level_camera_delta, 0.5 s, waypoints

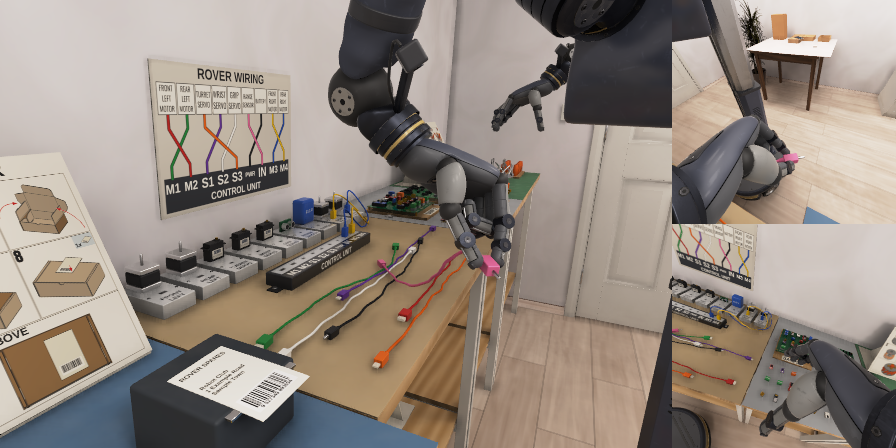R 492 45 1246, -19 94 -28, -84 0 55, 96, tips 15 -12 123, 21 106 124, 4 106 125, -13 107 122, -28 104 102. L 154 144 436, 11 84 -53, -97 -1 -22, 1, tips 14 -36 125, 16 -59 126, 6 -45 63, -10 -43 56, -22 -42 51. Base. Camera 335, 0 25 97, 100 -2 0

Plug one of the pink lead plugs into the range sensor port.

R499500501 L450471635532484511499t502483495i503516494m500500500r500500500l500500500 B500500500
